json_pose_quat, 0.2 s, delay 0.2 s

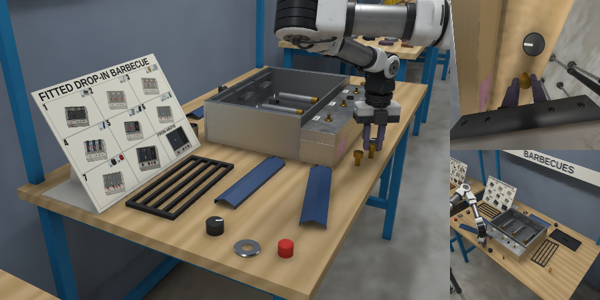R 469 -188 38, 0 -1 -100, -87 -49 1, 24. Base. Camera 251 972 543, 46 -78 -42, -86 -50 -2
{"arm": {"position": [0.469, -0.188, 0.038], "rotation": [0.004, 0.864, -0.503, 0.002], "gripper": 0.024}, "base": [0.000, 0.000, 0.000]}

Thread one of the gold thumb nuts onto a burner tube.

{"arm": {"position": [0.470, -0.188, 0.060], "rotation": [0.005, 0.867, -0.499, 0.002], "gripper": 0.000}}
